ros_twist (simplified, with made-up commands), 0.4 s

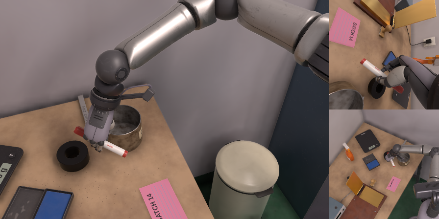R 443 -436 877, -8 -32 -94, 78 57 -26, 5, tips 13 28 104, 13 52 105, 6 38 53, -8 36 47. Camera 615 81 1525, -39 -58 -72, -83 55 0

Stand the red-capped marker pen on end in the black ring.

twist: {linear: {x: 0.064, y: -0.039, z: -0.005}, angular: {x: -0.57, y: -0.23, z: -0.37}}
gripper: {position: 0.000}
thumb: {thumb_x: 0.000, thumb_y: 0.000, thumb_z: 0.000}
index: {index_x: 0.000, index_y: 0.000, index_z: 0.000}
middle: {middle_x: 0.000, middle_y: 0.000, middle_z: 0.000}
ring: {ring_x: 0.000, ring_y: 0.000, ring_z: 0.000}
